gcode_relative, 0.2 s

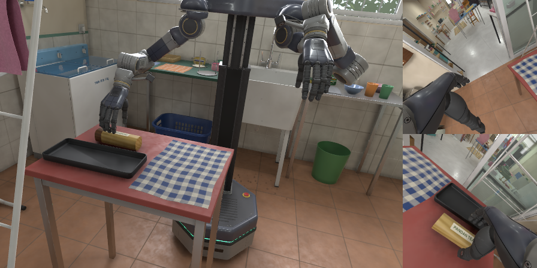R 461 -402 80, 0 0 -100, 99 -12 0, 73, tips 15 3 125, 21 91 126, 4 91 125, -12 92 122, -27 93 108. L 563 184 315, 0 0 -100, -100 0 0, 96, tips 15 12 123, 21 -106 124, 4 -106 125, -13 -107 122, -28 -104 102. Base. Camera 1334 -28 501, -90 -7 -43, -12 99 9

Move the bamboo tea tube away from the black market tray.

T1 G91 G1 X1.1 Y3.2 Z-14.7 A0.0 B0.0 C0.0 S64.9
T1 M100 (thumb) -0.1 6.3 0.0
T1 M100 (index) 0.0 -7.1 0.0
T1 M100 (middle) 0.0 -7.8 0.0
T1 M100 (ring) 0.0 -7.2 0.0
T1 M100 (little) 0.2 -8.9 1.0
